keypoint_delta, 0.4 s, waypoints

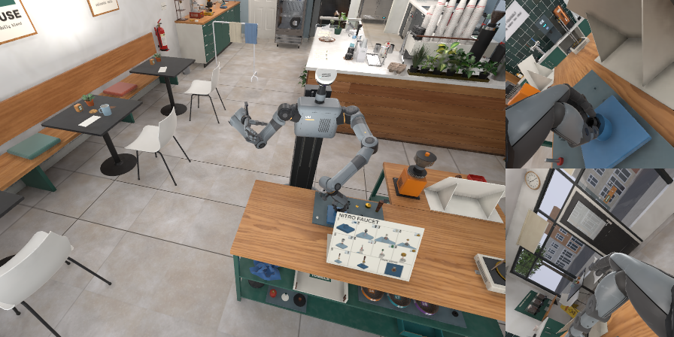R 48 800 1233, 86 -1 -51, -51 10 -86, 96, tips 17 -13 122, 29 106 123, 6 107 125, -18 107 121. L 538 1231 1000, 5 100 2, -95 4 32, 16, tips 16 -32 123, 25 -64 124, 6 -64 124, -14 -43 56. Base. Camera 1315, 0 67 75, 100 0 0

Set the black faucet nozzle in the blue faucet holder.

R500500500 L500504500514499496486500505t501492498i500504499m500505498r500500500 B500500500
